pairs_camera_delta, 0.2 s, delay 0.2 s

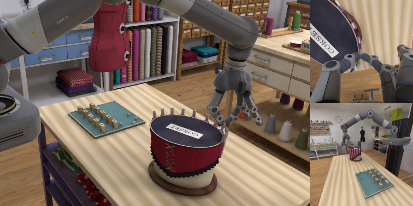R 225 53 1124, -9 91 41, 95 -4 31, 2, tips 0 -15 175, 30 100 175, 0 10 177, -30 108 171. Base. Camera 1520, 4 -91 -42

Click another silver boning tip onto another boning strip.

position x=-2 y=+10 z=+5 rotation rx=+0.0 ry=-0.1 rz=+0.1 grip=-2 thumb thumb_x=+0 thumb_y=+16 thumb_z=-7 index index_x=+0 index_y=+0 index_z=+0 middle middle_x=+0 middle_y=-24 middle_z=-12 ring ring_x=+0 ring_y=+1 ring_z=-1 | base forward=+0 left=+0 turn_left=+0.0
